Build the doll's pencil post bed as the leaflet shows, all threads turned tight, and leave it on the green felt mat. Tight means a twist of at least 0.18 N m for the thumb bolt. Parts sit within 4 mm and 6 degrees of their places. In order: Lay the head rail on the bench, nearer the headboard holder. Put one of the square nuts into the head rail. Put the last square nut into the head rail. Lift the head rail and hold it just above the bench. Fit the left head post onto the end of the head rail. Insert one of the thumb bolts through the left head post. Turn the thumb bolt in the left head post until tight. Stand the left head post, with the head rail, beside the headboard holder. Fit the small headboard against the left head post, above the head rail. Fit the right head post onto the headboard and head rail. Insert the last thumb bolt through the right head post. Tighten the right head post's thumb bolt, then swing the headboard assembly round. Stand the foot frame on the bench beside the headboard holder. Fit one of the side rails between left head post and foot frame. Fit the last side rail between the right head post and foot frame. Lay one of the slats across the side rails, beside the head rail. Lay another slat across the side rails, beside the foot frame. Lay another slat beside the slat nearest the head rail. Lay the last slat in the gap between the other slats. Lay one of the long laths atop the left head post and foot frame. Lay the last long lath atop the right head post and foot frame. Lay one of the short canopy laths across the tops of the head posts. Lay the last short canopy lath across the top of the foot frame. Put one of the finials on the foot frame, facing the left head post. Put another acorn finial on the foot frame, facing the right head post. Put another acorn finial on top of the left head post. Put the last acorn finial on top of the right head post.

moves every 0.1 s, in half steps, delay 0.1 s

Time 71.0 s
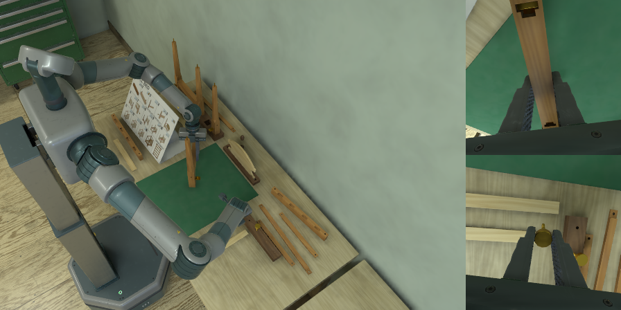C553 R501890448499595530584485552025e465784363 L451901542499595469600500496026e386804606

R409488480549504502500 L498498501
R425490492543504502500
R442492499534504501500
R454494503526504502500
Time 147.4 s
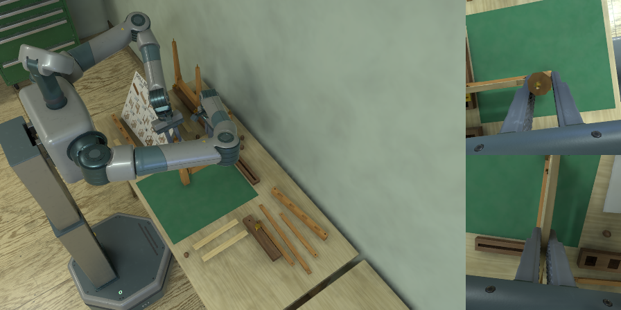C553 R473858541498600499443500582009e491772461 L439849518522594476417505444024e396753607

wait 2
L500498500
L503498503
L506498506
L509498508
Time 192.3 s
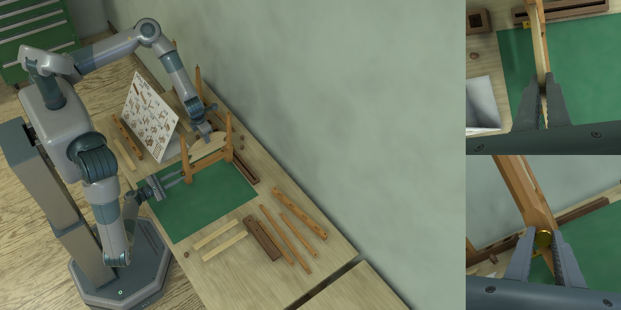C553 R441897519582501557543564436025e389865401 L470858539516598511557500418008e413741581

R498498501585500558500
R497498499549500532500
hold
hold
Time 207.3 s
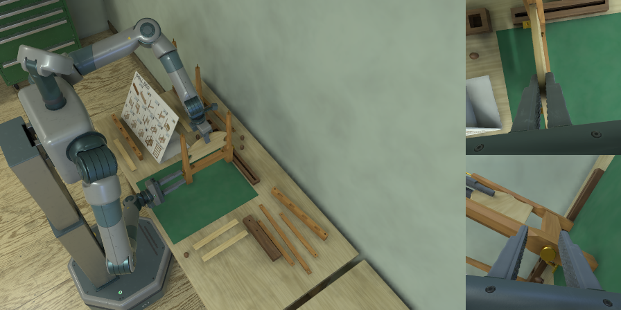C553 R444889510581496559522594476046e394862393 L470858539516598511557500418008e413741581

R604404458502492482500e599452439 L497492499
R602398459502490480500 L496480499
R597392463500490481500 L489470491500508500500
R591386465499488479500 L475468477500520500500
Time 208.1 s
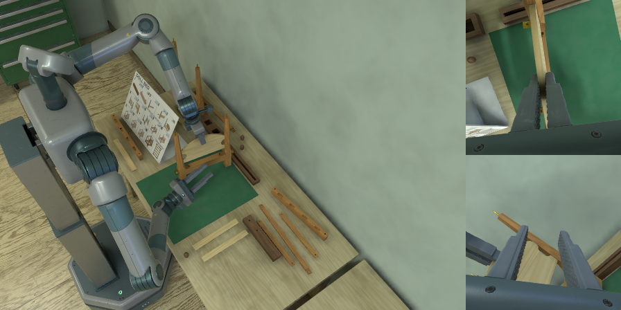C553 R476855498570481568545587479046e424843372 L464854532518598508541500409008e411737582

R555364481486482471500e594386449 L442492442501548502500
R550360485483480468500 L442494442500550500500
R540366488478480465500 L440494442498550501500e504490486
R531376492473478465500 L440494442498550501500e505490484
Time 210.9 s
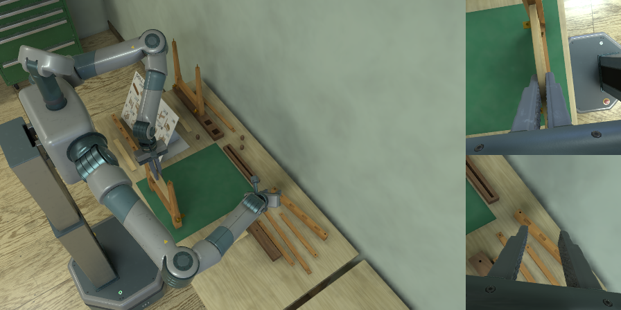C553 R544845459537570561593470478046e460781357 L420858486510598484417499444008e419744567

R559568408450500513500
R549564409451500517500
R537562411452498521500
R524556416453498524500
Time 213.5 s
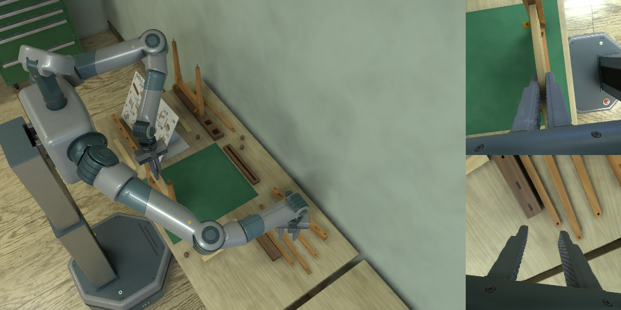C553 R557871423500600500600500498046e479795387 L420858486510598483417499444015e419744567

hold
L496494501
L495480504
L491458511500498500515
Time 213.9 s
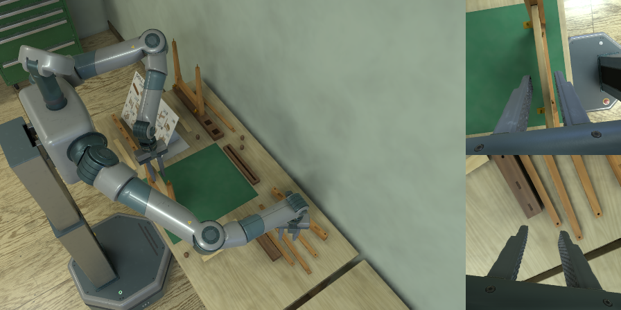C553 R557871423500600500600500498046e479795387 L420857486510598483417499444033e419744567

L489430525500494500500
L490422544498486501500
L494438570497472503500
L499464589498460505500
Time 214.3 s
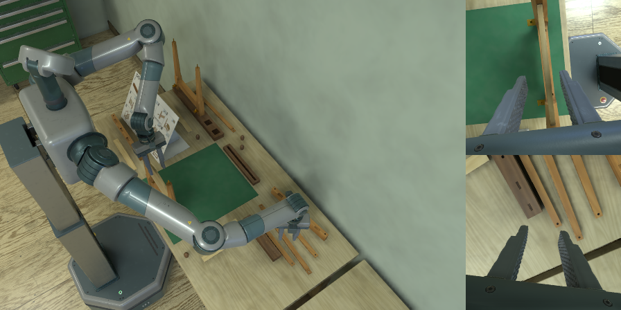C553 R557871423500600500600500498046e479795387 L419847490511598484420499440048e416736571

L501482603496452506500e444488595
R496498501 L503492607496450508500
L503494607496450506500
L504496604496450508500
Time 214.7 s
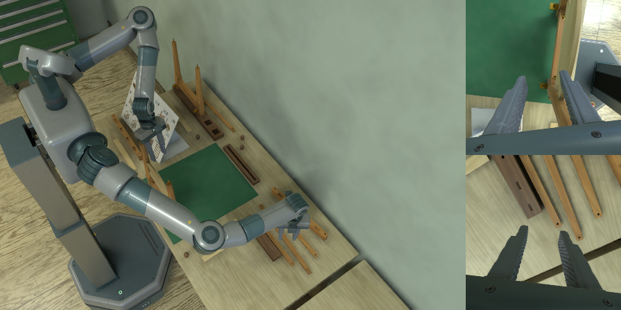C553 R557871423500600500600500498046e479795387 L420844506512598484438494421048e407733587

L503496602496450506500
L503496602496450508500
L503498602498450505500e430500575
L505498602498450507500e432498566
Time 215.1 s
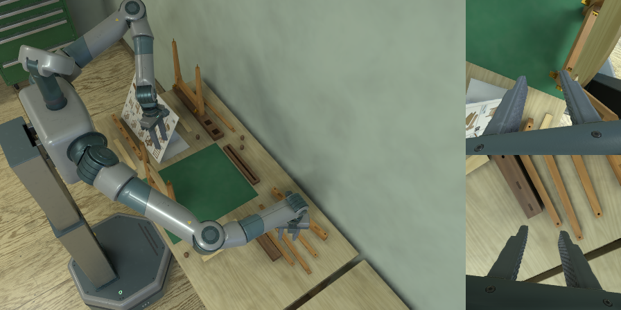C553 R556871423500600500600500498046e479795387 L421843523512598485463490408048e396733602

L507498601498450505500e430500562
L506500599496450506500e428502561
L506500599496450506500
L506500599496450506500
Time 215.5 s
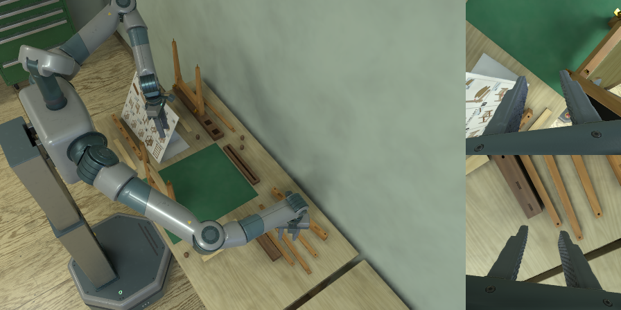C553 R557871423500600500600500498046e479795387 L423844539513598486491487401048e384733613

L506500599498450507500
L506500599498450507500
L506502597498450507500
L506502599496450506500e441506533
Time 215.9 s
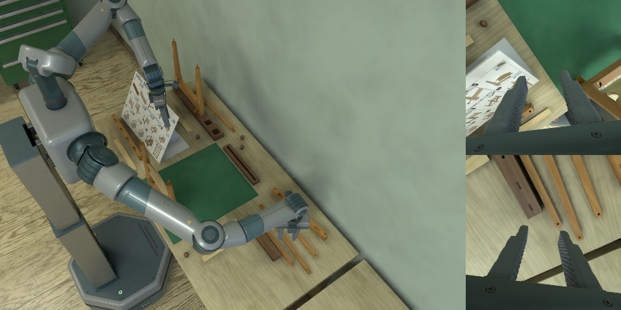C553 R556871423500600500600500498046e479795387 L424844556513598488519486403048e372734621

L506502599496450506500e443512532
L506500597496450506500e437532538
L506502597498450505500e441542537
L506502597498450505500e450534528
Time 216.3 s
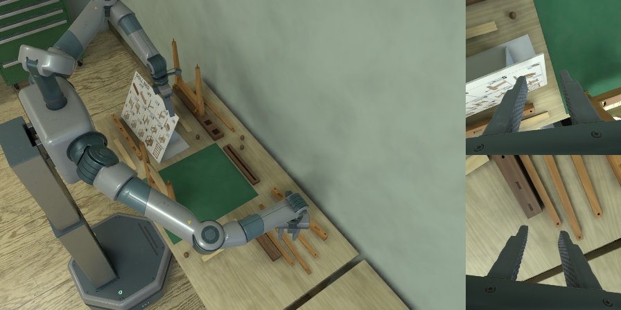C553 R557871423500600500600500498046e479795387 L426844571512599489546484413048e362736627

L506502599498450505500
L506504597496450506500
L507504595496450506500
L507506595496448506500
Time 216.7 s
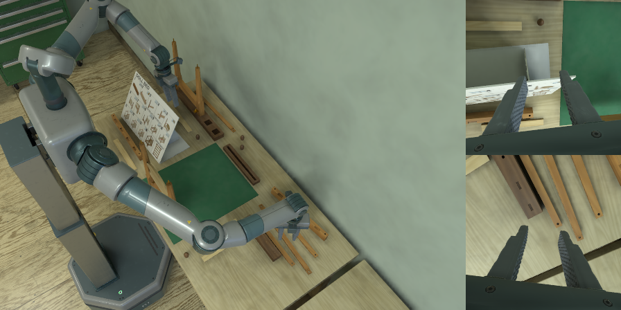C553 R556871423500600500600500498046e479795387 L427845587512599490569485430048e353741632

L507506595498450507500
L506508597498450507500e487510506
L507512595498450507500e491512505
L507516595496450506500e495512504
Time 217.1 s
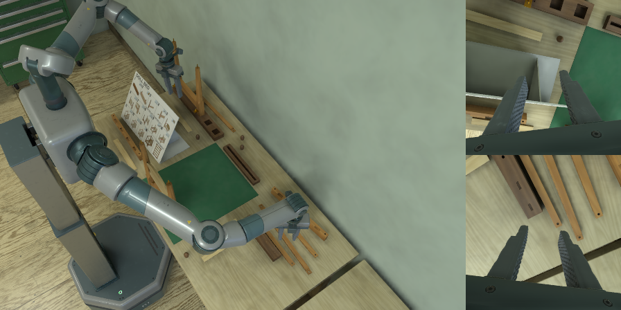C553 R557871423500600500600500498046e479795387 L429846603510599491587487452048e349743634

L507520595496450506500e501522504
L507524595498450505500e503524503
L507528595498450505500
L508532592498450505500e504546505
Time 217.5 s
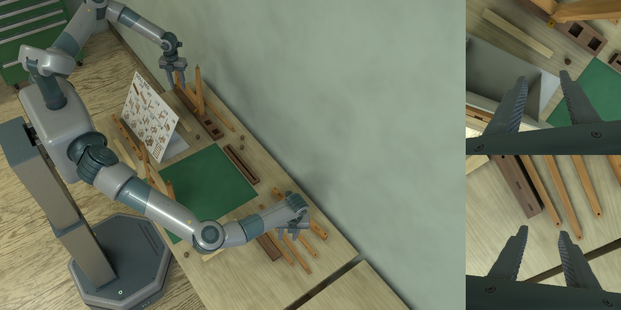C553 R557871423500600500600500498046e479795387 L431850618509599492597489479048e348745634

L508538592498450505500e512558504
L508546590498450505500e515554501
L508554590498450505500
L510562590498450505500
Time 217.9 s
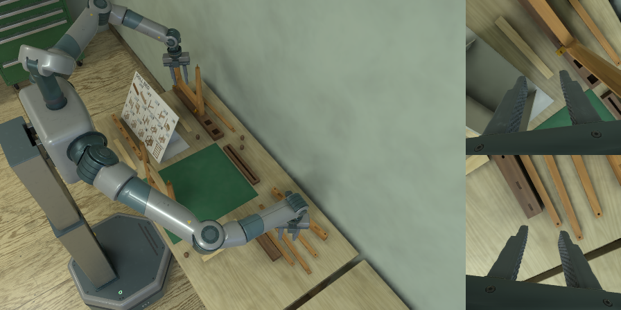C553 R556871423500600500600500498046e479795387 L432857633508599492599493508048e348753635

L511572587496450506500
L510586585498450505500
L511598581498450505500
L510602573499456504500
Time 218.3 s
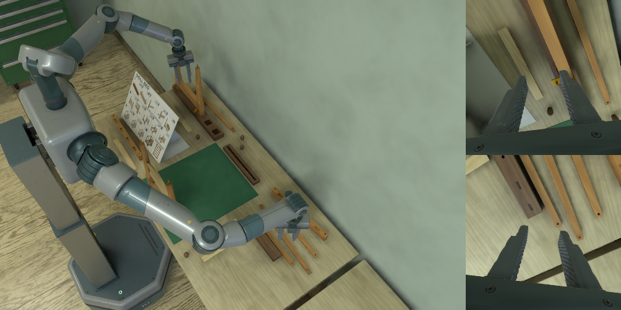C553 R556871423500600500600500498046e479795387 L434869647506599491593497535048e354762634

L509596556499464503500
L506582542501474502500
L503564528501482502500
L502544518500488500500
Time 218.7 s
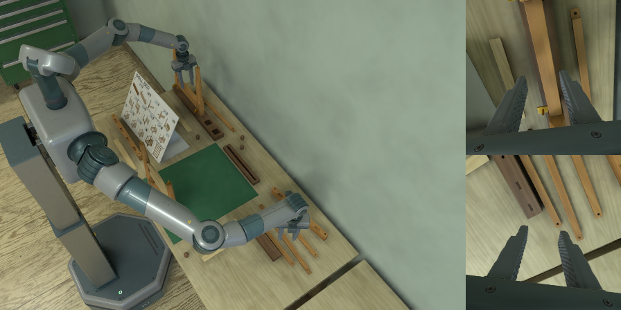C553 R557871423500600500600500498046e479795387 L436884657506599491585500553048e363776630

L501526508
hold
hold
L497498499
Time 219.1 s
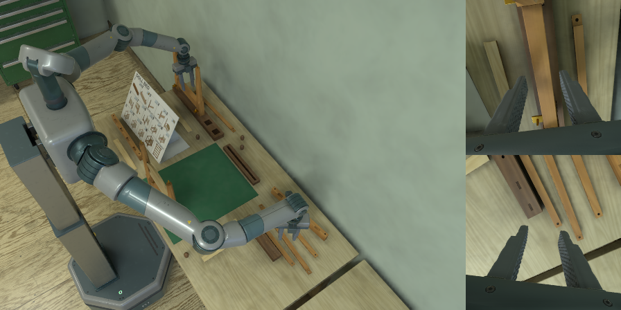C553 R557871423500600500600500498046e479795387 L437889658506599491582500557048e366782627

hold
L496498499
L497508499
L497522497
L498542494
L500554494
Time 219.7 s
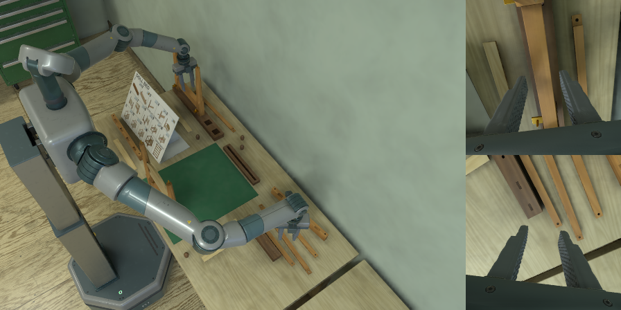C553 R556871423500600500600500498046e479795387 L437890658506599491582500557048e366783627

L498554494
L499542496
L499526496
hold
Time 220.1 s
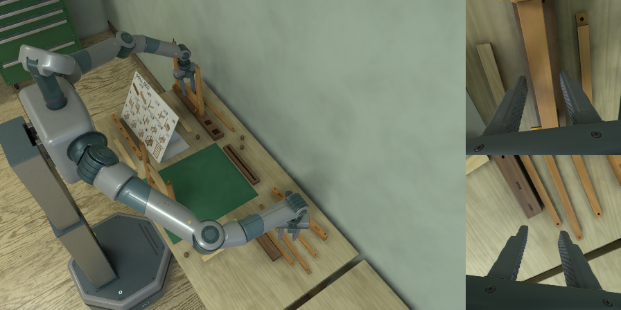C553 R557871423500600500600500498046e479795387 L437899658506599491583500556048e369790624

hold
L497498499502500499460
L496498499500500500460
L496496499500500500462
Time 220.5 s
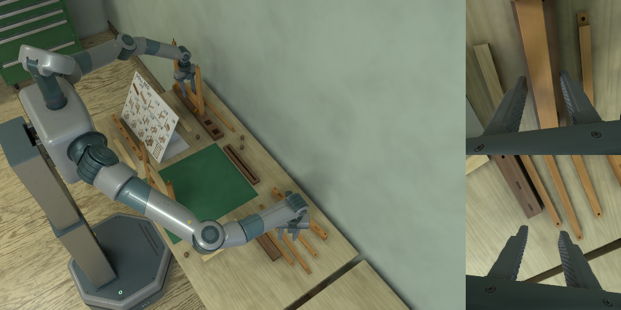C553 R556871423500600500600500498046e479795387 L437900657506599492582500557038e370791623

hold
hold
hold
hold
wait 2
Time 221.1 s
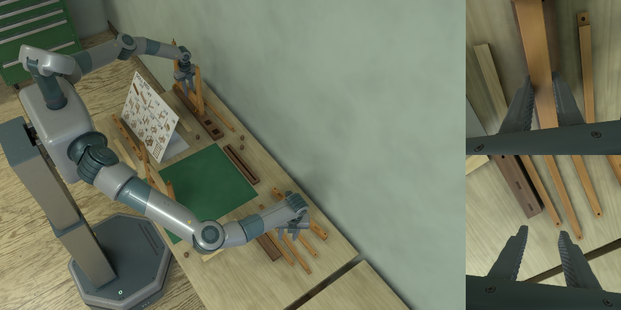C553 R557871423500600500600500498046e479795387 L437900657506599492582500557025e370791623

L496494499
hold
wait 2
L497482499
L497470497
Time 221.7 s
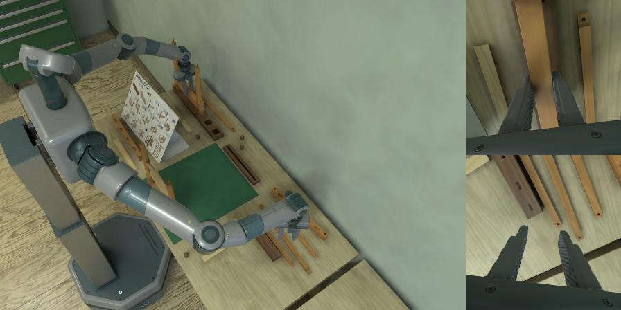C553 R557871423500600500600500498046e479795387 L437900658506599492582500557025e369791623

L497452499
L496442499
L490430501500496500500e486448520
L482428504500492500500e481448524
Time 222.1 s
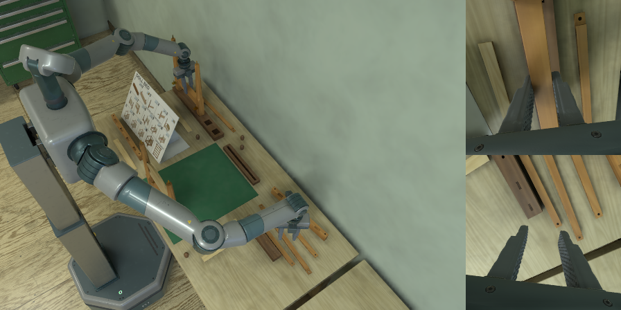C553 R557871423500600500600500498046e479795387 L437894658506599492582500557025e367786626

L468452511500484500500e474458522
L457484517498478501500
L457506517498478501500
L467510514500482500500
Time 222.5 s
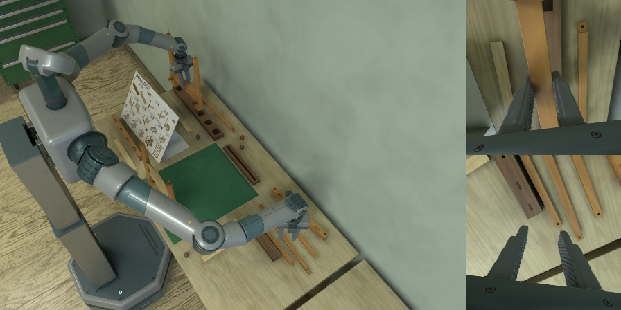C553 R556871423500600500600500498046e479795387 L433888659506599492577500564025e362778630

L479506507
hold
hold
hold
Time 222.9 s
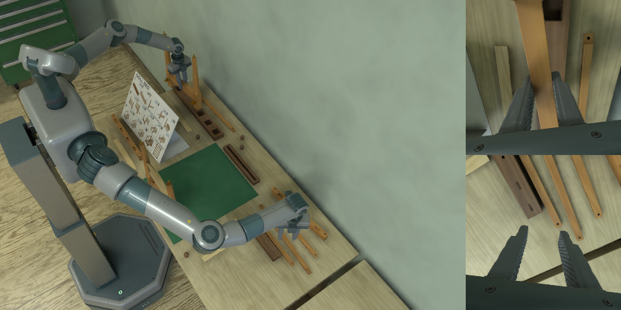C553 R556871423500600500600500498046e479795387 L429889661507600493573500568025e359779631

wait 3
L497496499
hold
hold
B500498499
B498491496
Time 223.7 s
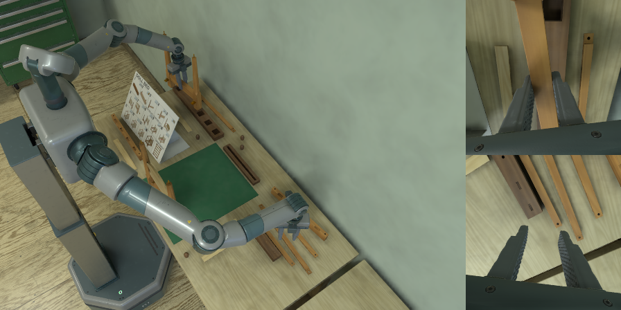C553 R556871423500600500600500498046e479795387 L430890661507600493573500568025e359779631

B496481491
B493470486
B491460481
B488452478
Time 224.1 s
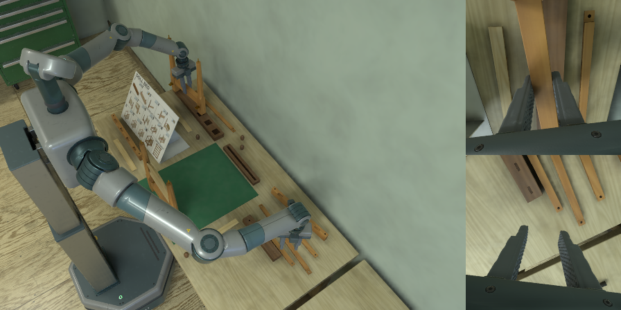C553 R558870409501600499600499495046e479795377 L438890650507599492575500566025e365779624

B487445474
B486440472
B485436470
B483433469
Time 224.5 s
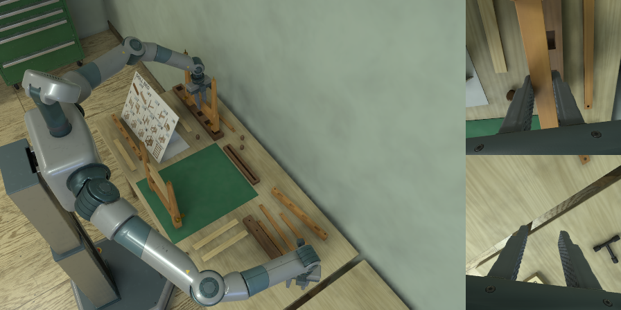C553 R561871368500600500599500487046e480795345 L461890618506600492580500560025e385779600

B483432467
B484433467
B484435469
R497496502 B485438471
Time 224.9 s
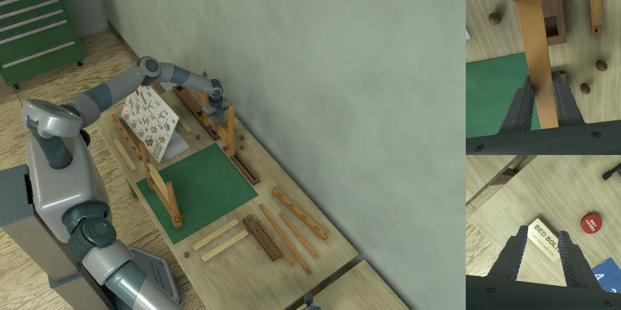C553 R560871320500600500597500478046e477795305 L484889578505600492585500552025e406779568

B486444473
B489451476
B490459480
B493468485
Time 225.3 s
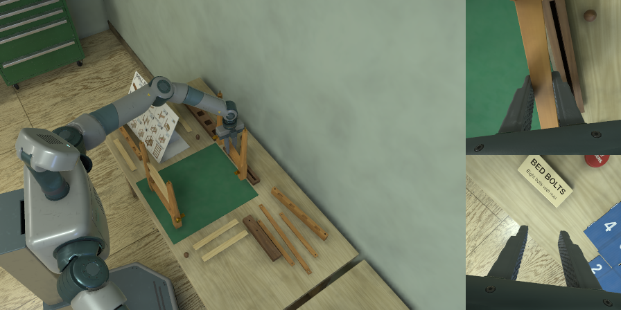C553 R556871281500600500596500470046e472795271 L500889545504600492589500546025e422779539

B495478490
B498488494
hold
hold
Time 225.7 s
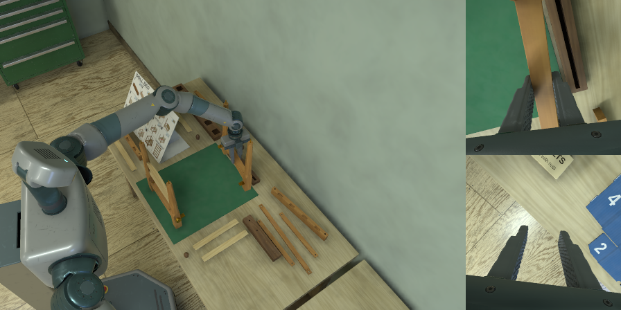C553 R554871268500600500595500468046e469795257 L505889533504600492590500543025e429779526

hold
hold
hold
R498498497 L491496502500496500500
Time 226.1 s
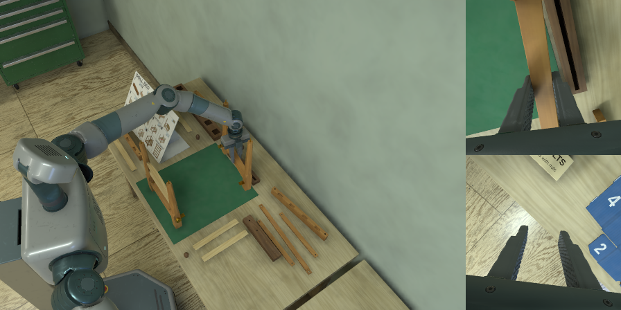C553 R554870269500600500595500468046e469795257 L505890534504600491590500543025e429779526

R497498500 L483504510500490500500
L471514524500482500500
L462520533499476498500
L465526531499478498500
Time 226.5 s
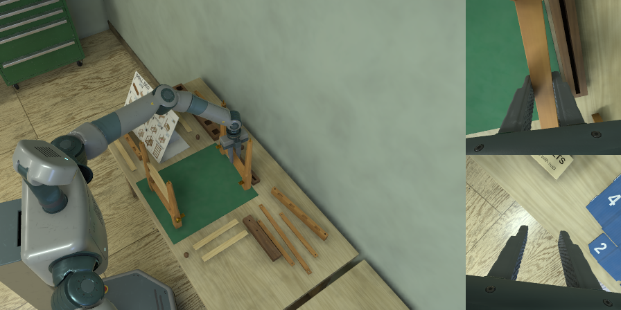C553 R554871268500600500595500468046e469795257 L502891535505600492587500549025e427779527

L473532520499484498500
L484532509
L491528504
L496516501
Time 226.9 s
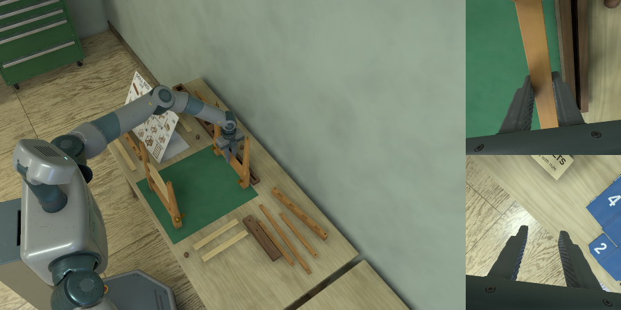C553 R554870269500600500595500468046e469795257 L498897539506599491583500556025e424782529

hold
hold
L497494500
hold
hold
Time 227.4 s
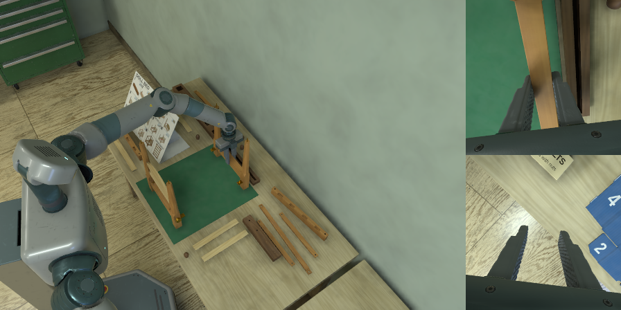C553 R554871269500600500595500468046e469795257 L498899539506599492582500557025e424784528

hold
L496500498
L496504498
L496506498
L497506500
hold
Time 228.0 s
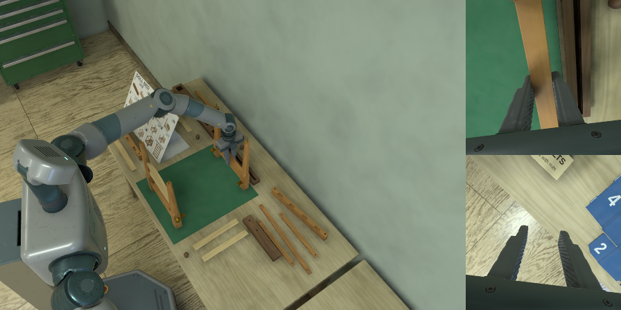C553 R554871269500600500595500468046e469795257 L498900539506599492583500556025e425785528

hold
hold
L496494498500500500500
hold
hold
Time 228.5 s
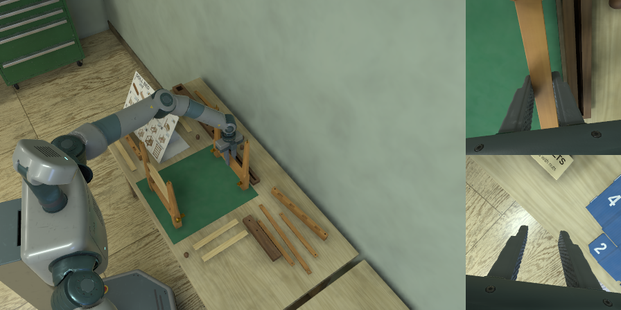C553 R554871269500600500595500468046e469795257 L498901539506599492582500557025e425786527

L497498500500500500518
hold
hold
hold
